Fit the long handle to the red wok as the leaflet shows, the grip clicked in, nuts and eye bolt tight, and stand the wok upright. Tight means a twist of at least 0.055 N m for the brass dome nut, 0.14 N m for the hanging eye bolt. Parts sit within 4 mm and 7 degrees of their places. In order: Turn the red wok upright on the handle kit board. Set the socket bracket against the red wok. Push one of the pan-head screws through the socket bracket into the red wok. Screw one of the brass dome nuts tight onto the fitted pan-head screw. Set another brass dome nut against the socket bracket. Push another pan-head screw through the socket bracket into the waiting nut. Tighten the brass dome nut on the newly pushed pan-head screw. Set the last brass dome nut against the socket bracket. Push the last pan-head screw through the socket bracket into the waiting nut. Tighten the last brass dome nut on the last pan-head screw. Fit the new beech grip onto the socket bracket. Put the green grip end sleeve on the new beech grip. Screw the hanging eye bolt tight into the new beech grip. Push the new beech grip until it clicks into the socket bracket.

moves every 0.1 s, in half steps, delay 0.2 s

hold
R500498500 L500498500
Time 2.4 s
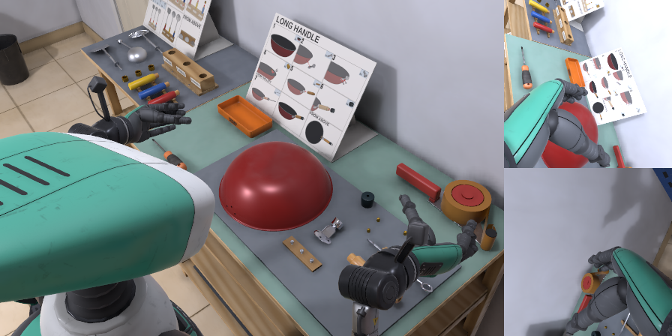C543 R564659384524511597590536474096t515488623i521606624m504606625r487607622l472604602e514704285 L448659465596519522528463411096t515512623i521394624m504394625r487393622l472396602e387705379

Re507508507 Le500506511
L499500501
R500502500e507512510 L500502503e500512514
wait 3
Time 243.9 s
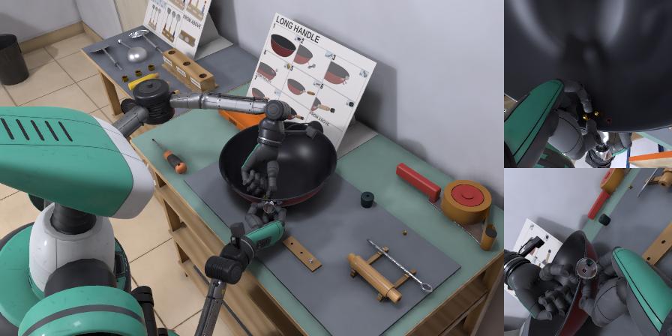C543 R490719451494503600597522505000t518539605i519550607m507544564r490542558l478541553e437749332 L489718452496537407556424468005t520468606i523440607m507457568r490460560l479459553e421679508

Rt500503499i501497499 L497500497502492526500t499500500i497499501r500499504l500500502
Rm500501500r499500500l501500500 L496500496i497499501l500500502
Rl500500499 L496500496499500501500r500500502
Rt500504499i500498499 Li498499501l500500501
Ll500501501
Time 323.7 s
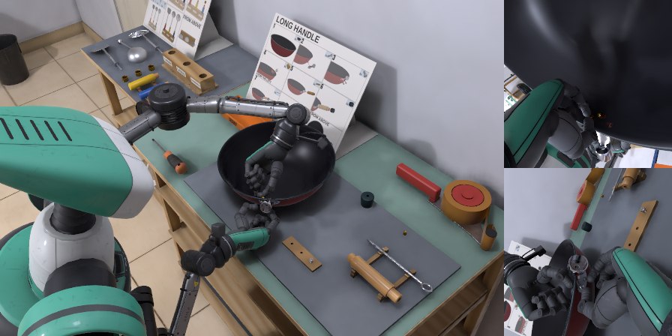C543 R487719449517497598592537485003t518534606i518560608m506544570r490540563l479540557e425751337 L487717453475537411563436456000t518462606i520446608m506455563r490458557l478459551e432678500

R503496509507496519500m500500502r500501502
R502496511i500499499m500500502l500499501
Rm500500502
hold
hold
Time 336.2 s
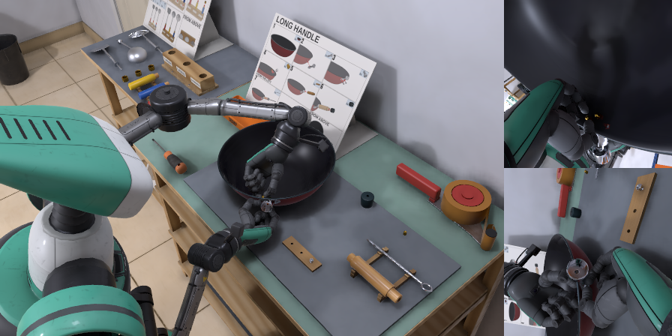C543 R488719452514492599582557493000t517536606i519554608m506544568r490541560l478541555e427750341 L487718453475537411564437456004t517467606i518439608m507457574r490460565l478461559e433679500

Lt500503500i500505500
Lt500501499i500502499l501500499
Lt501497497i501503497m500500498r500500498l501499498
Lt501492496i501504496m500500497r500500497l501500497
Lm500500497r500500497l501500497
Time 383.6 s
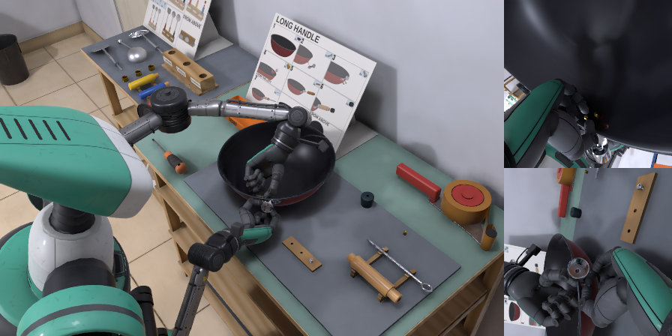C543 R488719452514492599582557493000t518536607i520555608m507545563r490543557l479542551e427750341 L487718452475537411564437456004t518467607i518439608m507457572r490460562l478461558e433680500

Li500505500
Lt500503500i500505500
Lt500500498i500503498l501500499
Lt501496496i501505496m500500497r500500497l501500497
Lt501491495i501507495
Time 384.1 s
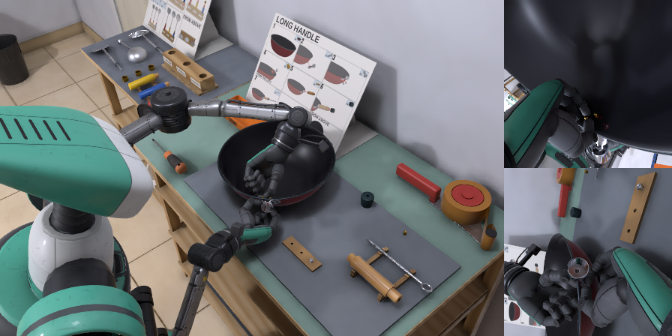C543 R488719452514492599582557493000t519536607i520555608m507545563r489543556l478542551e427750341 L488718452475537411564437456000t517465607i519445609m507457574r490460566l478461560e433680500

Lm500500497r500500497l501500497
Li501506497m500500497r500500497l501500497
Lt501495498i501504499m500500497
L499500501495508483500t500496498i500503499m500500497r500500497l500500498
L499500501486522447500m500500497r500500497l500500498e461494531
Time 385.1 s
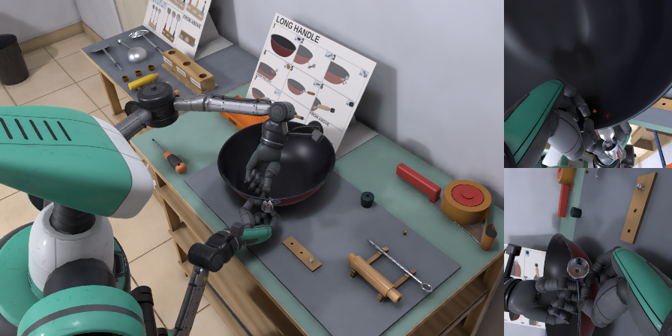C543 R488719452514492599582557493000t519536607i519555608m507545563r489543556l478542551e427750341 L488719452475537411516411458000t517465606i519445607m507457566r490460558l479460553e421681508

L499500501490514460500t501490495i502507496l500499499
L499500501498504489500m500499499r500499499
Lt501492496i501506497r500499499
Lt500495497i499504498
Rl501500500 Lt500497499i500502499
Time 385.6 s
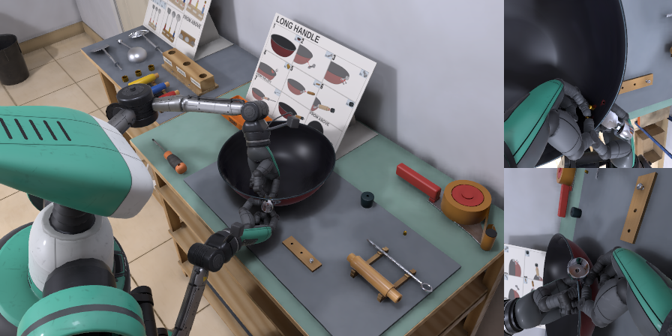C543 R488719452514492599582557493000t518536607i519555608m507544563r489543556l478542551e427750341 L488719453475537411462411473000t518464606i520446607m507456564r490459557l478459551e408684513

Rt501506497i501496497m500501499 L501500501t500499500i501500500
Ri501495497 L500498503504492516500t500501500i501499500r500501500e516488496
L500498500513478551500t500502500i500498500
L500498497522468578500i500497500
L499498496524464590500t500503500
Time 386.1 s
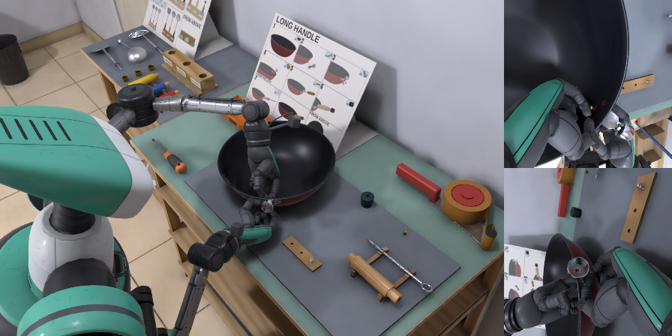C543 R488719452514492599582557493000t519536607i519555608m507545563r489543556l478542551e427750341 L488719453475537411467410472000t518465607i520445608m507455563r490458556l478458551e409683513

Rt500507496 L499498496526464591500t500501500i500496500m500501503r500501502l500501501
Ri501494497 L499498499526464591500i499497500m500501506r500501503l501503503e579486450
L499496499520470574500t500499500i498498500r500499505l500502505
L500496497512484539500m499500506r500500506l500501503
Ri501494496 L499500499504496513500m499500505l500500502
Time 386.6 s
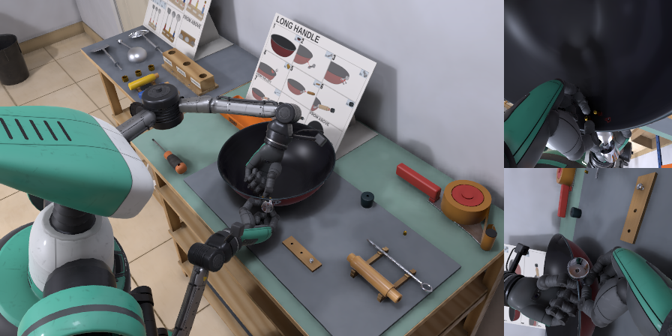C543 R488719452514492599582557493000t519536607i519555608m507545562r489543556l478542551e427750341 L487719453475537410548425455004t517467607i520441607m507456566r490460558l478460552e429680503

Rt501507496 Lm500500505r500500504l501500502
Ri502493496 Lm500500502r500500502
Rt501508496 Lt500495500i500505500m500500502r500500502l500500503
Lm500500501
Ri500492495 Ll500500502
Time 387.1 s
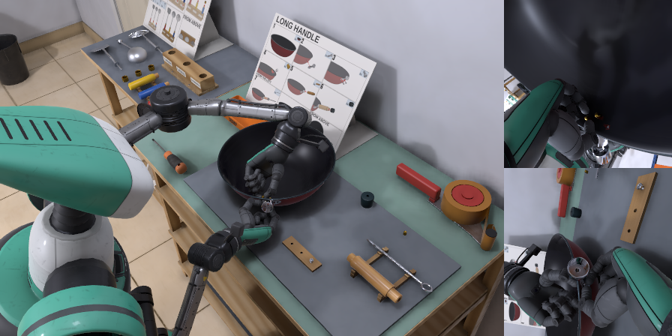C543 R488719452514492599582557493000t518536606i519555608m507545562r489543556l478542551e427750341 L487718452475537411564437456004t517467607i518440608m506456574r490460565l479461557e433679500

Ri500492495 L500500500t500502499i501505500
Lt500500498i500503498r500500499
Lt501496496i501505496m500500497r500500497l501500498
Lt501494497
L500498500t500497499i500502499m500500497r500500497l501500497
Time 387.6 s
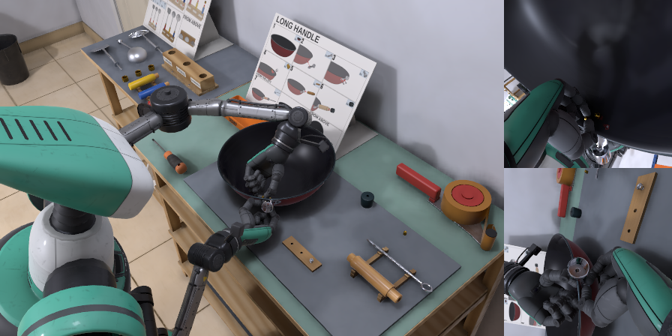C543 R488719452514492599582557493000t518536607i519555608m507545562r489543556l478542551e427750341 L488718452475537411564437456000t517465606i519445608m506456574r490460566l479461560e433679500

Rt501509495 Lm500500497r500500497l501500497
Lt500496499i500503499m500500497r500500497
Ri502491495 L500500500495508483500i501504498m500500497r500500497l500500498
L500500500485522449500m500500497r500500497l500500498
L499502501478532422500m500500497l500500498
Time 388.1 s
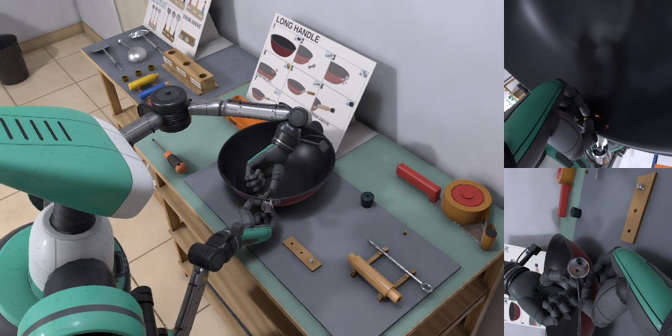C543 R488719452514492599582557493000t519536607i519555608m507545562r489543556l478542551e427750341 L488718452475537411563436456000t518464606i519445608m507456569r490460561l480461555e432679500

L499502501476536410500t501495498i501505498m500500497r500499498l500499498
L499502501476536410500t501494497i501506497m500500497e417512543
L500502500476536410500t501493497r499499498l500499499
L500502500480530426500t501491496i501507496m500499498r499499499l500499499
L499502501490516460500t501490495r499499499l500499499
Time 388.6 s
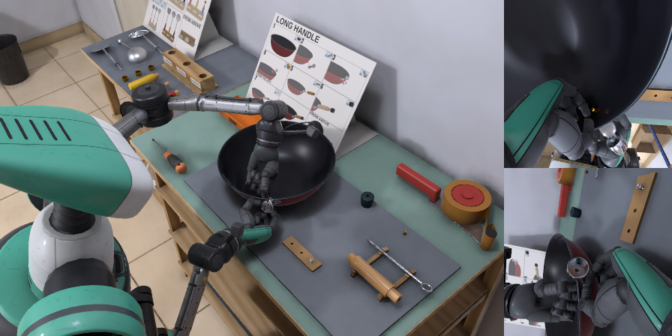C543 R488719452514492599582557493000t518536607i520555608m507545562r489543556l478542551e427750341 L488719452475537411498407462000t518464606i519446608m507456565r491459558l479460553e417682510

Li501508495r500499499l500499499
Lr500499499l500499499
Lr500498499
Lt500491496i501507496r500499500
L500500503t500496498i501503498
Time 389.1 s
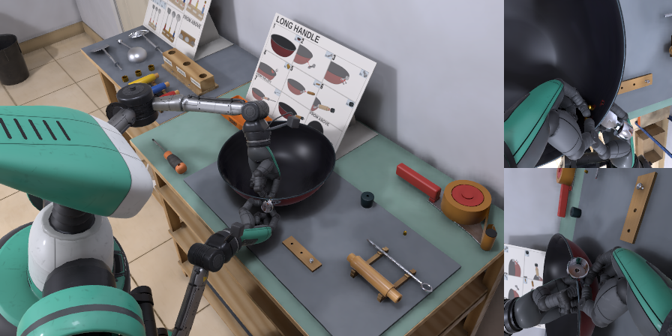C543 R488719452514492599582557493000t518536607i520555609m507545562r489543556l478542551e427750341 L488719453475538411462411474000t518464607i519446607m507455563r490458556l478458551e408684513

L500500503500498503500t500501500i500499500r500501500
L500500503508486531500r500501500
L499500499518472566500t500502500i500498500
L500498497523466586500t500503500i500497500e582478467
L500498497526464591500t500503500i499497500
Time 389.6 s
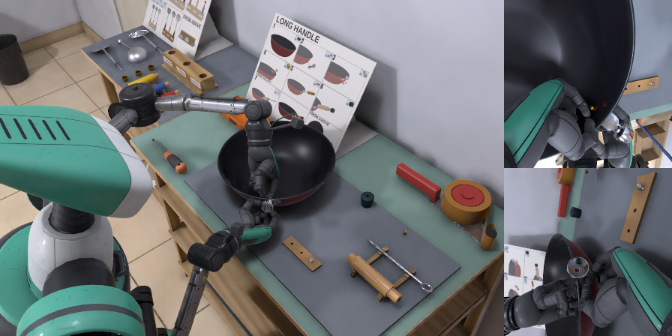C543 R488719452514492599582557493000t518536607i520555609m507545562r489543556l478542551e427750341 L488719453475537410486407466001t518466607i519445607m507455563r490458556l478458551e414683511

L500496497526462591500
L499496496524464590500t499499500i499497500m500501505r500500503l500500503
L499498499517476561500m500502507r500501504l501502505
L499498499508490526500m500501508r500501507l501503505
Lm500500506l501502504
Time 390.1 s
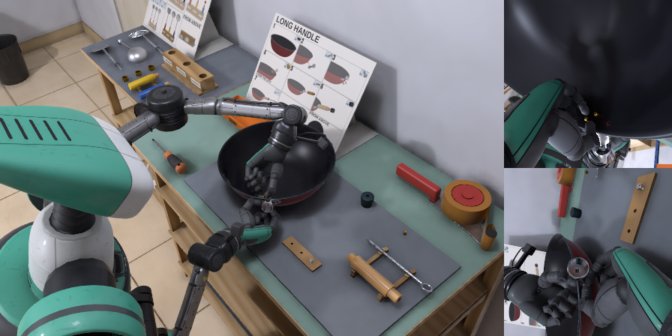C543 R488719452514492599582557493000t518536607i520555609m507545562r489543556l478542551e427750341 L488718452475537410559433456005t518468607i518441607m507456566r490458558l478458552e430680502

Lr500501504l500501504
Lt500498499i500501500m500500503r500500503
Lt500495499i501505500
Lt500495500
L500500500i501505500
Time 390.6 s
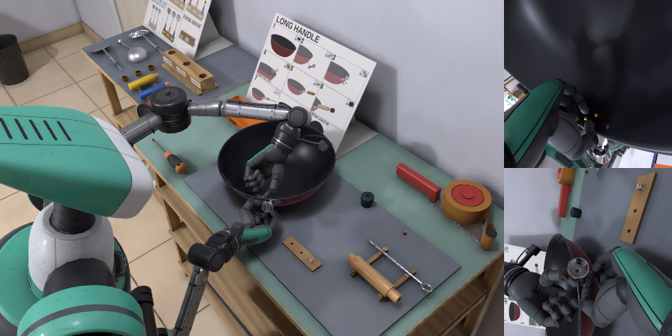C543 R488719452514492599582557493000t518536607i520555609m507545562r489543556l478542551e427750341 L487718452475537411564437456003t518466606i518440608m507457574r490460565l478461559e433680500

Lt500503500i500505500
Lt500502499i500501500
Lt501497497i501503497m500499498r500500499l501500499
Lt501494496i501504496m500500497r500500497l501500497
Lt500497498i500502498m500500497
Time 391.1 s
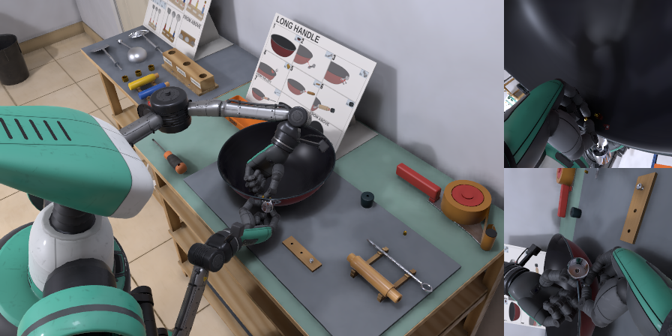C543 R488719452514492599582557493000t518536607i520555609m507545562r489543556l478542551e427750341 L488718452475537411564437456000t517466606i519445608m507457574r490459566l478461559e433680500

Lt500497499i500504499m500500497r500500497l501500497
L500498500499502499500t500496499m500500497r500500497l501500497
L500500500492512471500m500500497
L500500500482526434500t501495498i501504498m500500497r500500497l500500498e448496538
L499502501477536414500m500500497l500499498
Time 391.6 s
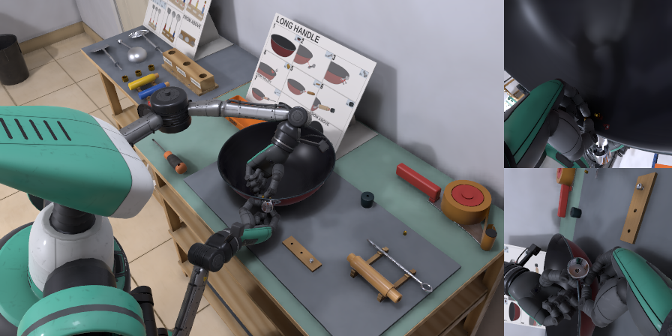C543 R488719452514492599582557493000t518536607i520555609m507545562r489543556l478542551e427750341 L488718452475537411557431456000t517465606i519446608m507457569r490460561l480461555e431680501

L499502501476538410500t501494497i501506497m500500497r500499497
L499502501476538410500t500493497m500500497
L500502500477536412500t500492496i501507496l500499499
L500500500483524439500t501490495i502508495m500499498r499499499
L499500501r499499499
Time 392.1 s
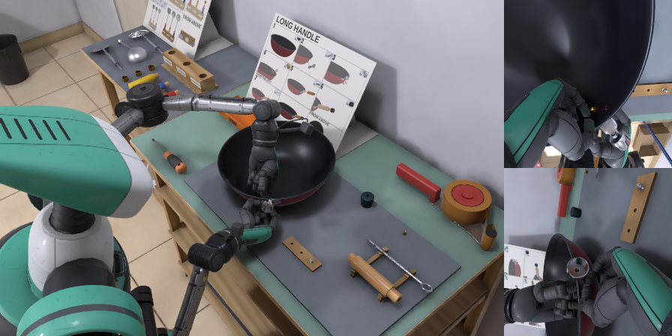C543 R488719452514492599582557493000t518536607i520555609m507545562r489543556l478542551e427750341 L488719453474537411482407467000t518465606i519446608m507456565r491459558l479460552e415682510

Ll500499499
Lt500490495r500499499
hold
Lt500493496i500507496
L500500500t500498499i500502499
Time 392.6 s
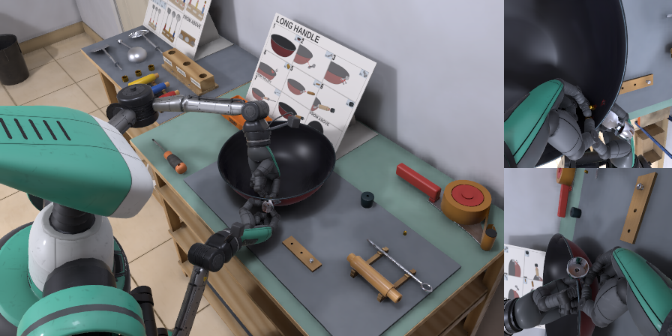C543 R488719452514492599582557493000t518536607i520555609m507545562r489543556l478542551e427750341 L488719453475537411463411473000t519465606i521446607m507455563r490458556l478459551e408684513

L501500501501498504500t500501500i500499500r500501500e503494500
L500498500509486536500t500502500i500498500e533484491
L499498499519472570500t500502500i500497500
L500498497524464587500t500503500i500497500
L500498497526462591500
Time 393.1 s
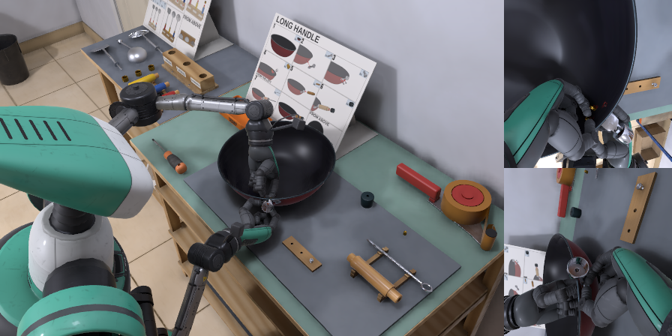C543 R488719452514492599582557493000t518536607i520555609m507545562r489543556l478542551e427750341 L488719453475537410481407467001t519466607i521445607m507455563r490458556l478458551e411683512

L497498497526462591500t500501500i500496500m500501503r500501502l500501502
L497496497523466586500t499498500i498497500m500500506r500501506l500501503e572490451
L499496499515480554500t499498500m500500506r500501505l501503504
L500498500506494521500m499500506l501501505
Lm499501505r500500502l500500503
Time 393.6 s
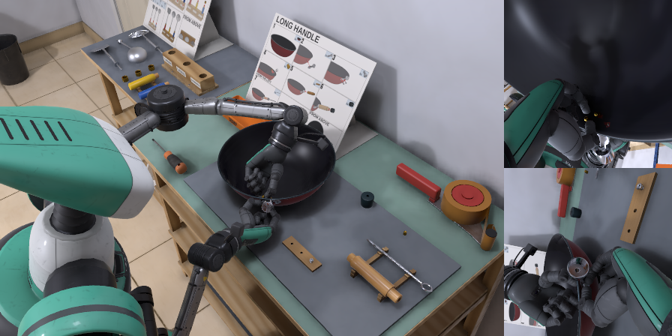C543 R488719452514492599582557493000t518536607i520555609m507545562r489543556l478542551e427751341 L488718452475537410561434456005t518468607i520440607m507456567r490460560l478460553e431680502

Lr500500502l500500503
Lm500500502r500500502
Lr500500502l500500502
Lt500496500i500504501m500500501r500500503
Lt500495500m500500501
Li500505500
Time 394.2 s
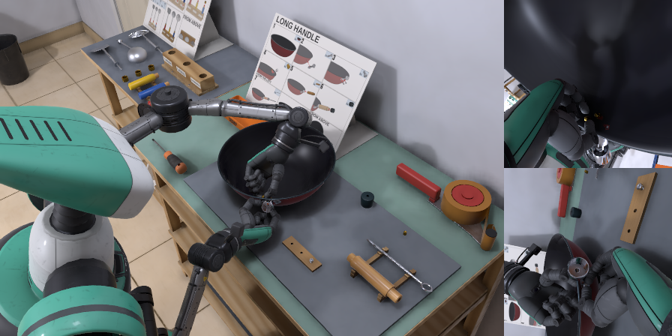C543 R488719452514492599582557493000t518536607i520555609m507545562r489543556l478542551e427750341 L488718452475537411564437456004t518467607i519440607m506457573r490460564l479461558e433679500

Lt500502500i501506500
L500500500
Lt500499498i500502498r500500499
Lt500493496i500503496m500500497r500500497l501500498
Lt500496498i500502497
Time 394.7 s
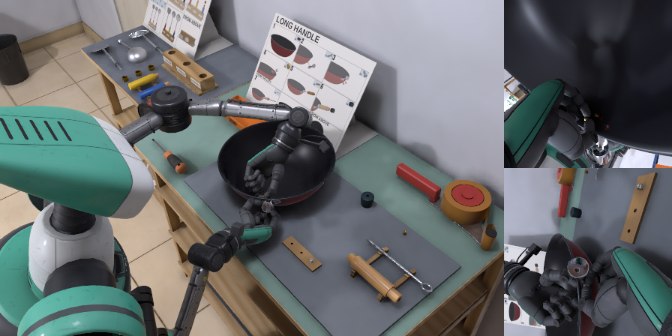C543 R488719452514492599582557493000t518536607i520555609m507545562r489543556l478542551e427750341 L488718453475537411564437456000t518466607i519446609m506457574r490460566l478461559e433679499

Lt500496499i501504498m500500497r500500497l501500497
Lm500500497r500500497
L500498500496504484500m500500497r500500497l500500498
L500500500487518452500m500500497r500500497l500500498
L499502501480532423500
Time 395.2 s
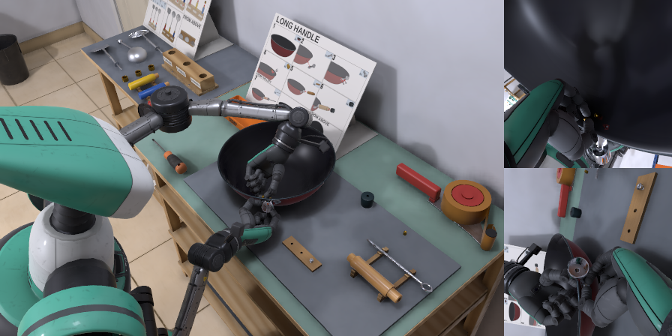C543 R488719452514492599582557493000t518536607i520555609m507545562r489543556l478542551e427750341 L488718452475537411563436456000t518464606i519446608m506457570r490460562l479461556e432679500

L499502501476538413500t500496498i500505497m500500497r500500497l500499498
L499502501476538410500t501495497i501506497m500500497l500499498e419512543
L500502500476536410500t500493496i501507496m500500497r500499498l500499498
L499502501480530423500t500492496m500499498l500499498
L499500501489516456500t500491495i501508495m500499498r499499499
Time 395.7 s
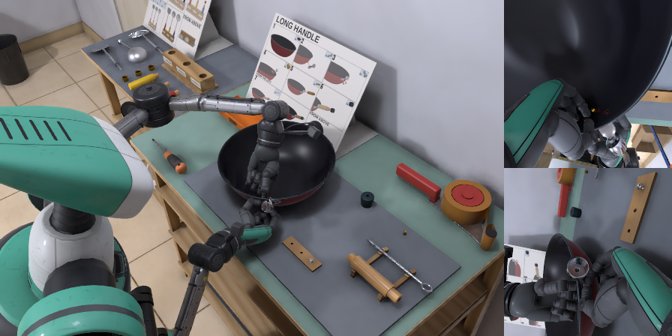C543 R488719452514492599582557493000t518536607i520555609m507545562r489543556l478542551e427750341 L488719453474537411491407464000t518465606i519446608m506456565r491460558l479460553e413682511

Lt500490495i502508495r499499499l500499499
Lm500499499
Lt500491496i502507496r500499499
Lt500490495i501508495r500498499
Lt500492496i500507496r500499499
